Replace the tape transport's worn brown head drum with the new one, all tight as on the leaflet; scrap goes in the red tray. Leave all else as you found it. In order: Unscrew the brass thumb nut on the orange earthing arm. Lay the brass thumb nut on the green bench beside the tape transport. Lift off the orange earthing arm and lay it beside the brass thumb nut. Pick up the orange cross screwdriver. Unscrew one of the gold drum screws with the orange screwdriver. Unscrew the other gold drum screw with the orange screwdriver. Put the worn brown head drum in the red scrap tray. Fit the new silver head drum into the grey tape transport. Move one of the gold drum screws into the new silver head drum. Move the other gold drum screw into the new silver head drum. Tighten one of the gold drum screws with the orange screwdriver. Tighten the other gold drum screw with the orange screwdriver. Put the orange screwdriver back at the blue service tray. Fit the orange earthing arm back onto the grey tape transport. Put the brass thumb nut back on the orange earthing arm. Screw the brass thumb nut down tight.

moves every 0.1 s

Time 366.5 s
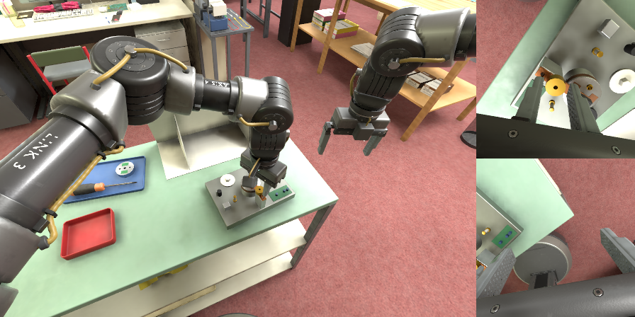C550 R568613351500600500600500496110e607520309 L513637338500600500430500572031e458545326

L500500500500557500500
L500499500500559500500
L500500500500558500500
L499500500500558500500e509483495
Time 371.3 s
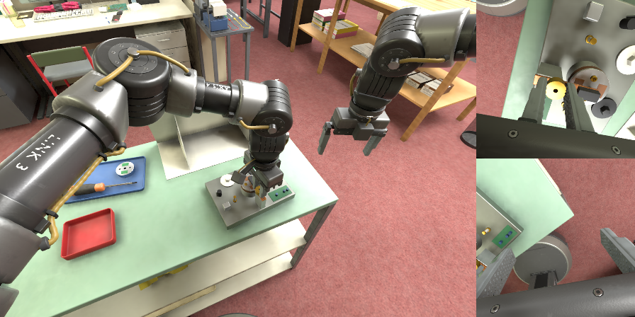C550 R568613351500600500600500496110e607520309 L513639338500600500441500581023e459546326

L500500500500466500500
L500500500500488500500
hold
hold
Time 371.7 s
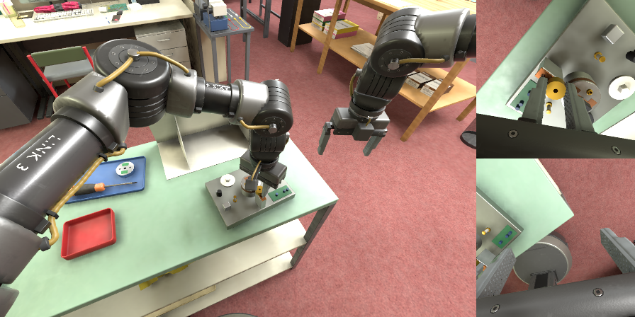C550 R568613351500600500600500496110e607520309 L513639338500600500419500559023e459547326

L500500500500500500510
L500500500500500500508
hold
hold
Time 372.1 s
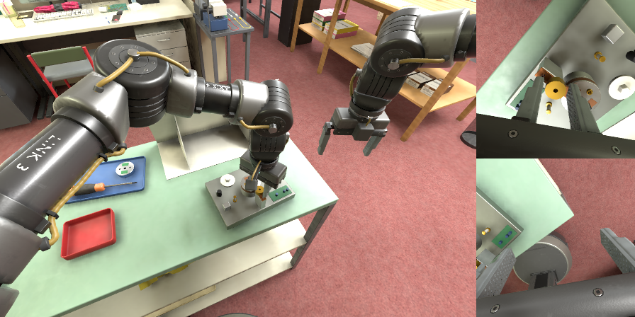C550 R568613351500600500600500496110e607520309 L513639338500600500419500559031e459547326

hold
L499497500
L499494500500504500500
L500495500500525500500
L500498499500547500500e503484498
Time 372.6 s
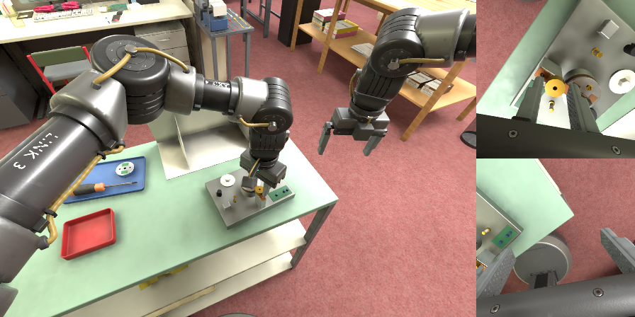C550 R568613351500600500600500496110e607520309 L513638338500600500430500572031e459545326

L500500500500557500500
L500500500500558500500
L500500500500559500500
L500499500500559500500e508483495
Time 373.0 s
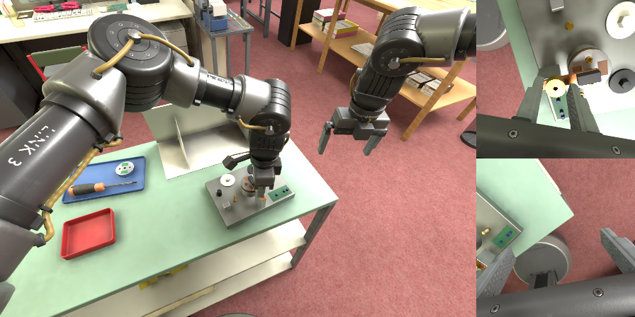C550 R568613351500600500600500496110e606520309 L513637338500600500510500599031e461538325

L500499500500559500500e505490497
L500499500500559500500e502497499
L500500500500559500500e502498499
L500500500500559500500e499499500
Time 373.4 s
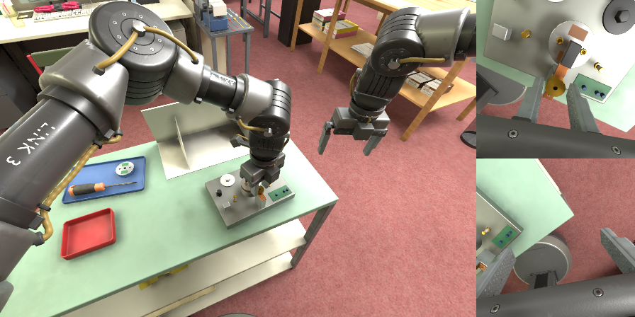C550 R568613351500600500600500496110e607520309 L513637338500600500585500553031e463535323

L499500500500558500500e498502501
L499500500500559500500e500500500
L500500500500558500500e502498499
L500500499500559500500e500500500
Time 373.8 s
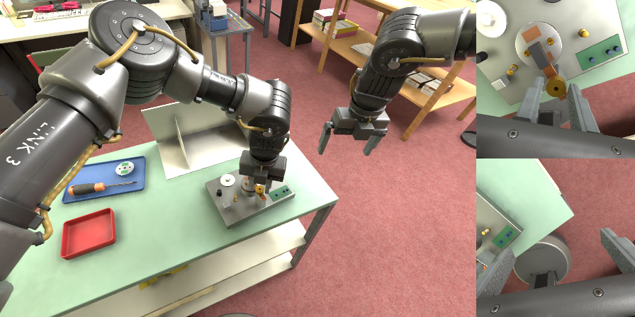C550 R568613351500600500600500496110e607520309 L513637338500600500595500467031e463535323

L500500499500559500500e498502501
L500500500500559500500e500499500
L500500501500559500500e500500500
L500499500500559500500e499499500
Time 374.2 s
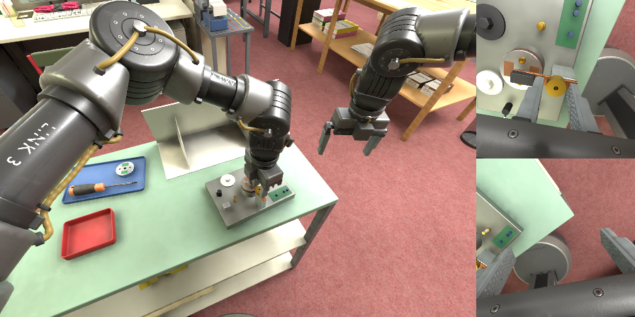C550 R568613351500600500600500496110e607520309 L513637338500600500534500406031e463535323

L500500499500560500500e499499500
L500500500500558500500e499499500
L500500500500559500500e500500500
L500500500500554500500e502498499
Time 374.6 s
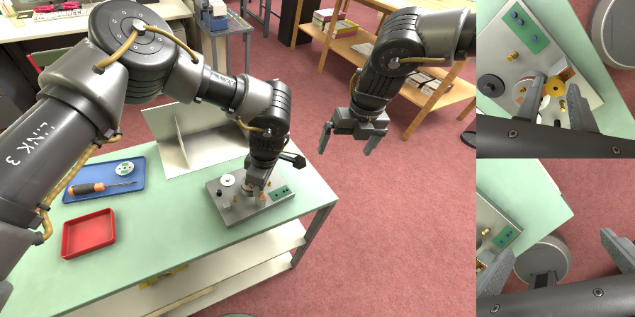C550 R568613351500600500600500496110e607520309 L513637338500600500447500415031e463535323

L500503500500533500500
L500505500500512500500e498507502
L500504499
L500502500500500500469
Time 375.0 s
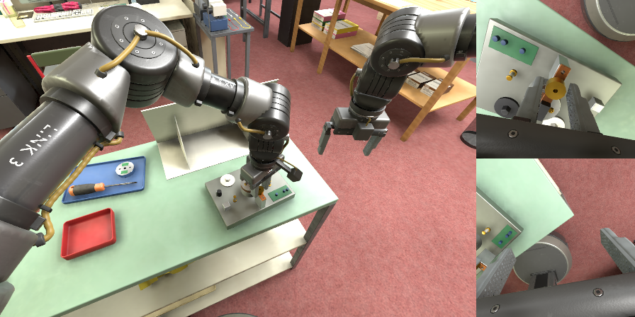C550 R568613351500600500600500496110e606520309 L513639338500600500424500435031e462536324

hold
hold
hold
hold
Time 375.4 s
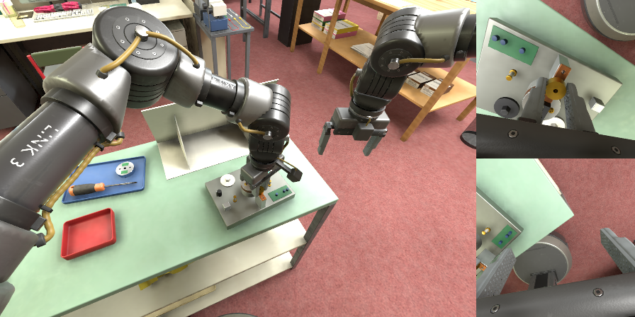C550 R568613351500600500600500496110e607520309 L513639338500600500424500435024e463537324

hold
L500500500500496500500
L500500500500475500500
L500499500500452500500
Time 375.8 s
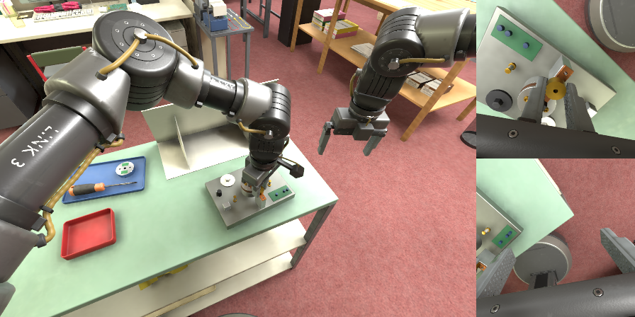C550 R568613351500600500600500496110e606520309 L513639338500600500444500417024e462538324

L500499500500443500500
L500499500500442499500
L500499500500442499500
L500499500500442500500
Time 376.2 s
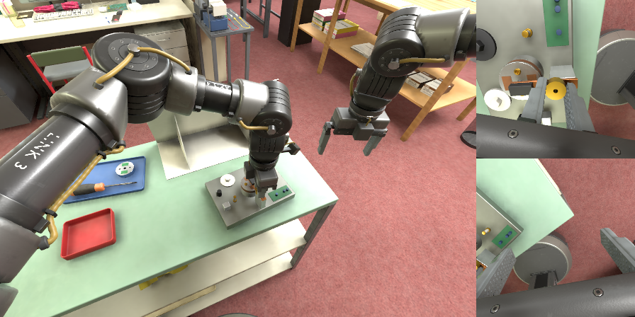C550 R568613351500600500600500496110e607520309 L513639338500600500529500404024e459545326

L500499500500440500500e498506501
L500499500500441500500e500497500
L500499500500441500500e500498500
L500499500500441500500e500499500
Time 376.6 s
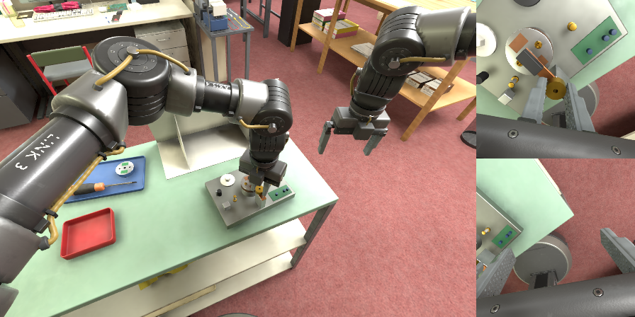C550 R568613351500600500600500496110e606520309 L513639338500600500593500463024e458546326

L500499500500441500500e500498500
L500499500500440500500e500499500
L500499500500442500500e500498500
L500499500500441500500
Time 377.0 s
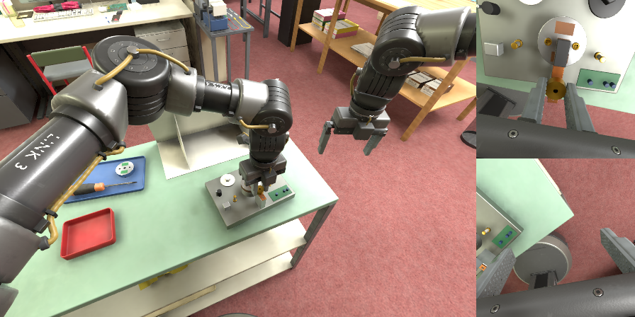C550 R568613351500600500600500496110e606520309 L513639338500600500587500550024e459546326

L500499500500441500500e500500500
L500499500500441500500e502495499
L500499500500442500500e500499500
L500499500500441500500e498500501
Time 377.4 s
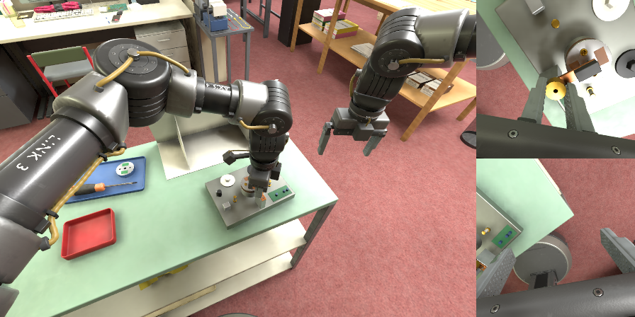C550 R568614351500600500600500496110e606521309 L513640338500600500516500599024e458547326

L500499500500441500500e500499500
L499499500500441500500e499501500
L500497500500441500500e500497500
L500496500500445500500e500497500
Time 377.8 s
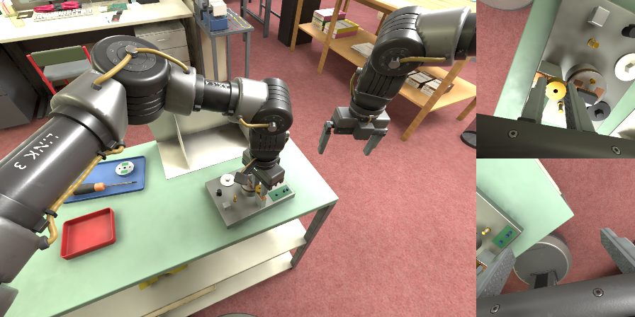C550 R568613351500600500600500496110e607520309 L513638338500600500433500574024e458546326

L500497500500465500500
hold
hold
hold
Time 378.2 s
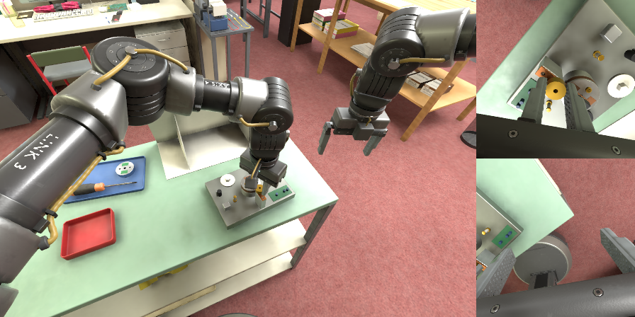C550 R568613351500600500600500496110e607520309 L513638338500600500420500559024e458546326

L495487497500509500500
L487478493500520500500e487473501
L471488485500534500500
L455505477499545500500
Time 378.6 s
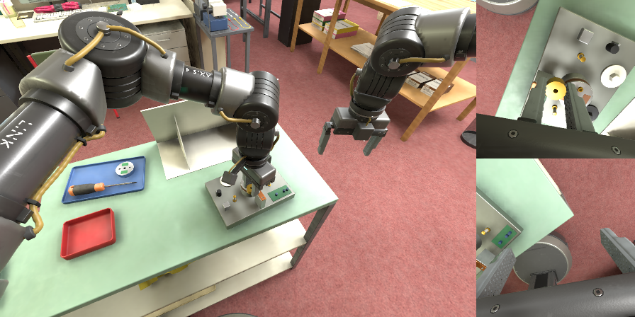C550 R568613351500600500600500496110e606520309 L504633333500600501449499586024e451538327

L447514473499551500500
L446519473499554500500e459497503
L449525474500555500500
L456529476500552501500
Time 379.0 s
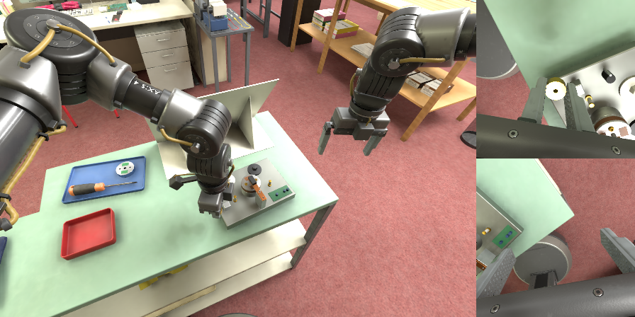C550 R568613351500600500600500496110e607520309 L482643322500600500528499596024e433538329

L469535482500547501500
L482538491500539500500
L491533497500528500500
L497525499500518500500
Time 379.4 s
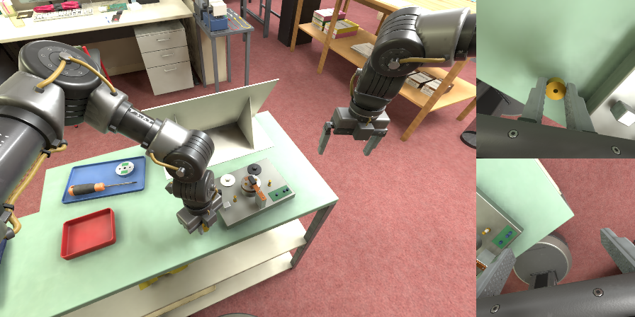C550 R568613351500600500600500496110e607520308 L474658318500600500572500570024e428549329

L500515499500509500500
L501506499
hold
L500500500
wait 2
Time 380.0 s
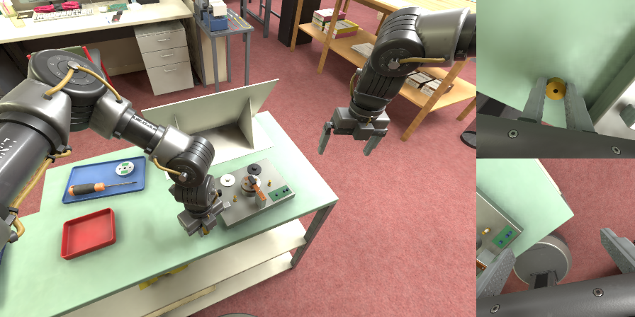C550 R568613351500600500600500496110e607520309 L475660318500600500575500566024e428552329

L500500500500500500512
hold
hold
hold
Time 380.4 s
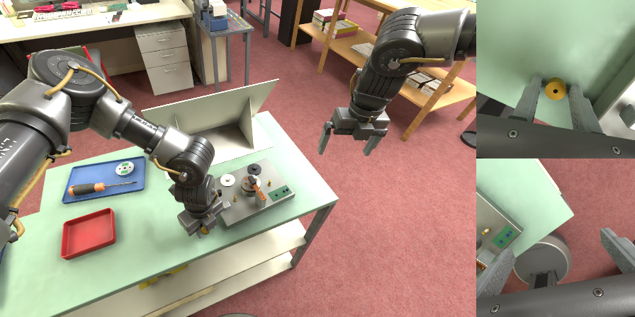C550 R568613351500600500600500496110e607520309 L475660318500600500575500566036e428552329

L500493500
L500479500500501500500
L505466504500503500500
L514458512500505500500
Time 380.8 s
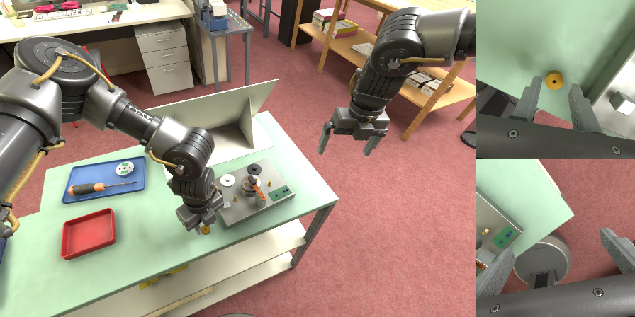C550 R568613351500600500600500496110e607520309 L476652318500600500576500565036e428545329

L524460521500507500500
L535468529500508500500
L541477534500508501492
L544483536500507500500
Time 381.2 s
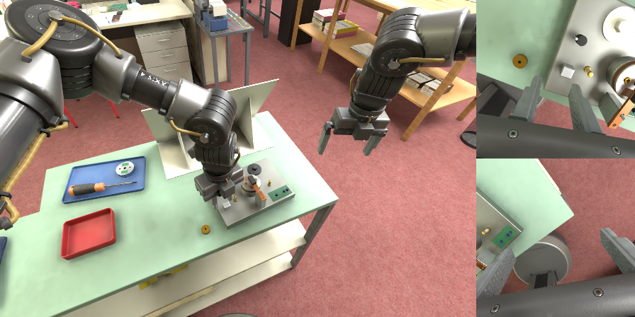C550 R568613351500600500600500496110e607520309 L490637330500600500583500555036e438535328

L541488534500507500500
L535492530500506500500e537497494
L528495524501505500500e531499494
L521497519501504500500e526500494
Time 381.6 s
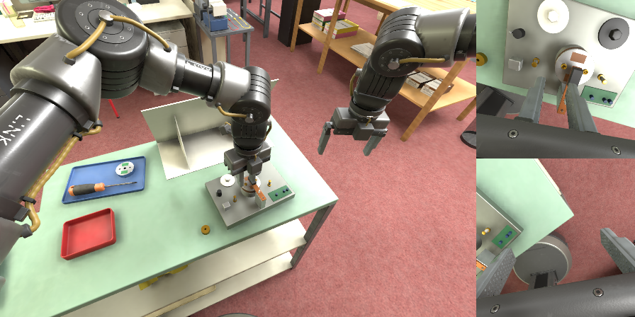C550 R568613351500600500600500496110e606520309 L505634344500600499588501547028e454534326

L513500512e515501496
L506502506
L501503501
hold
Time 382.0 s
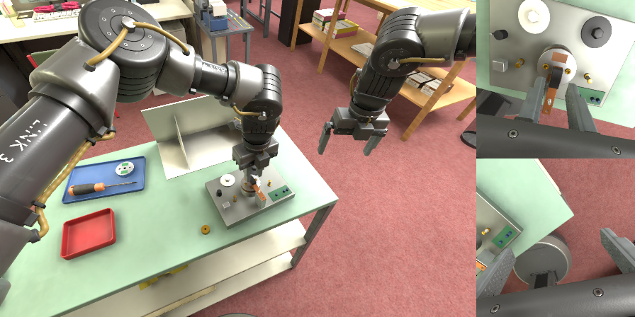C550 R568613351500600500600500496110e606520309 L509634347499600500589501546028e459535324

hold
hold
L500506500
L500512500
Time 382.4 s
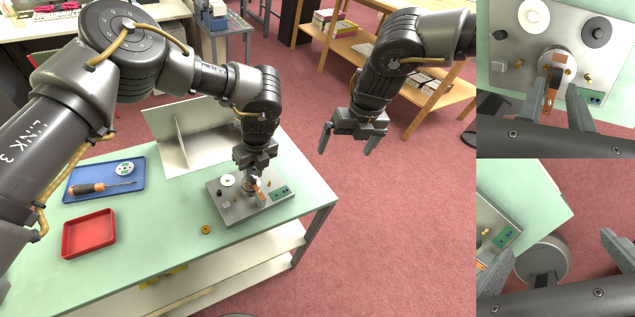C550 R568613351500600500600500496110e606520309 L509635347500600500589500546028e459535325

L499513499
L499512499
L500509500
L500504500500501500472
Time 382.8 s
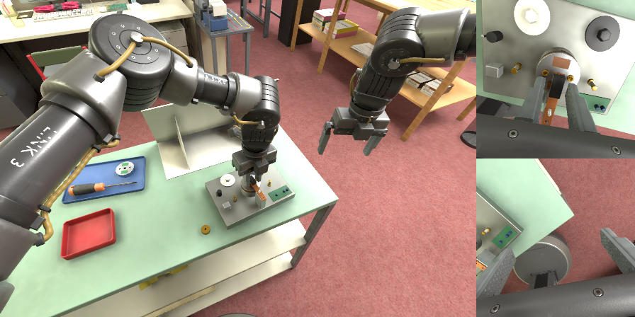C550 R568613351500600500600500496110e607520309 L509640347500600500589500546028e460539325

L500502500
hold
hold
L499498499
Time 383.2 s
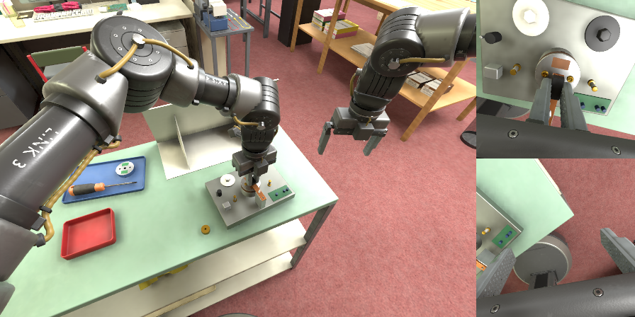C550 R568613351500600500600500496110e607520309 L509641347500600500589501545013e460540325

L496486498500505499500
L489475497500513500500
L467479490500528501500
L449490484500541500500
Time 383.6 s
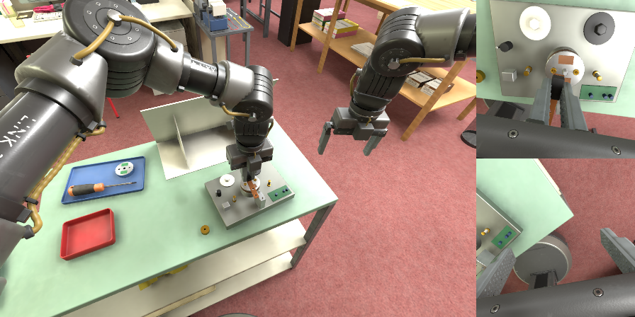C550 R568613351500600500600500496110e606520309 L502633345499600500597501524013e452531325

R498499500 L440503482499547499500
L439513481499549500500e448495503
L445524482500549500500e448517505
L453533485500548500500e454532505
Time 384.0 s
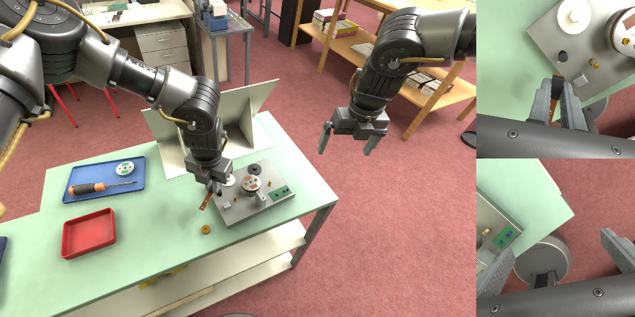C550 R568613351500600500600500496110e607520309 L477639337500600500589500454013e430530327

L468540490500543500500e467541504
L482542494500536501500e479547503
L493536498500526501500e490542502
L498527499500516500500
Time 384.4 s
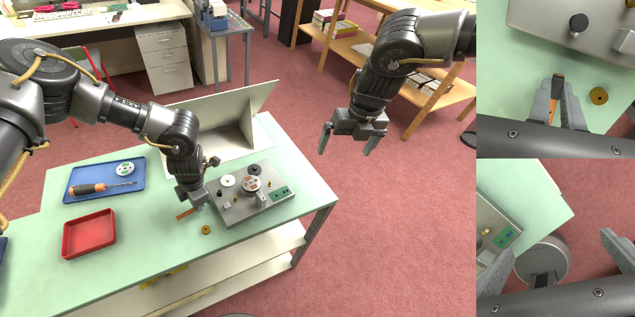C550 R568613351500600500600500496110e607520309 L468656334500600500552500414013e420549328

R501500499 L500515500500507500500
L500506500
hold
L500501500500500500500
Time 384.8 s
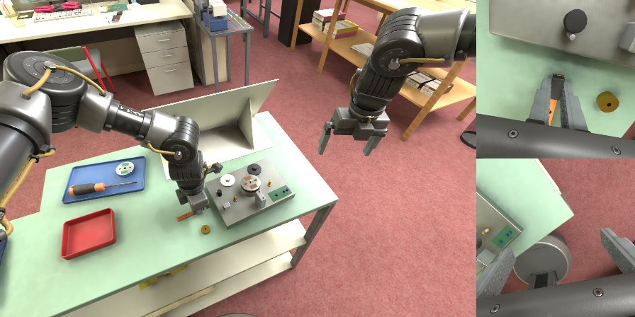C550 R568613351500600500600500496110e607520309 L468660334500600500546500411013e420552329

hold
hold
L500501500500500500515
hold
hold
